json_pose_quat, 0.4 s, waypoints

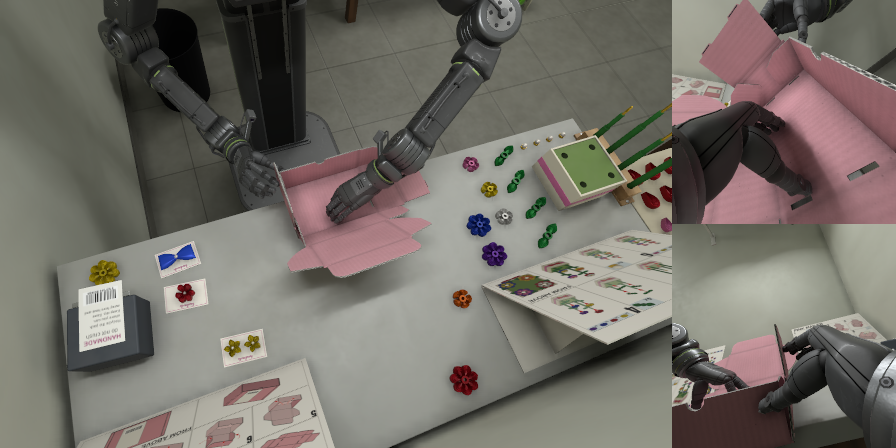R 400 -107 857, 69 71 -15, 61 -45 66, 74, tips 12 -3 105, 17 81 107, 3 87 105, -10 83 102, -24 83 88. L 476 29 793, 2 -3 -100, -8 100 -3, 80, tips 13 9 103, 17 -84 106, 4 -84 105, -11 -86 102, -24 -86 87. Base. Camera 794 -175 1584, -32 19 -93, 34 94 7
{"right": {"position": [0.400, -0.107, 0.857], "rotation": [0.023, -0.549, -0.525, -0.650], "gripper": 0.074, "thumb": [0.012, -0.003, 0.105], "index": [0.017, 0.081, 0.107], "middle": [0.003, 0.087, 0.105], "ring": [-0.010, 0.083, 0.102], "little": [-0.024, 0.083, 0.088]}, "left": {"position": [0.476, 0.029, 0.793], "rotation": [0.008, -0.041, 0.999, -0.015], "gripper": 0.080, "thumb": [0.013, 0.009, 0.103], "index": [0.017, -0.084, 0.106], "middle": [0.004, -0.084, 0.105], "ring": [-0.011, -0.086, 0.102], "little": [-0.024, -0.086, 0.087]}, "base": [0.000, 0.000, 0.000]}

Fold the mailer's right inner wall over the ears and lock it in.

{"right": {"position": [0.408, -0.092, 0.861], "rotation": [-0.043, -0.537, -0.641, -0.547], "gripper": 0.067, "thumb": [0.013, 0.004, 0.106], "index": [0.018, 0.081, 0.107], "middle": [0.003, 0.085, 0.105], "ring": [-0.010, 0.081, 0.102], "little": [-0.023, 0.082, 0.090]}, "left": {"position": [0.475, 0.032, 0.783], "rotation": [0.003, -0.041, 0.999, -0.007], "gripper": 0.064, "thumb": [0.015, 0.003, 0.104], "index": [0.017, -0.087, 0.105], "middle": [0.004, -0.069, 0.107], "ring": [-0.011, -0.087, 0.102]}}
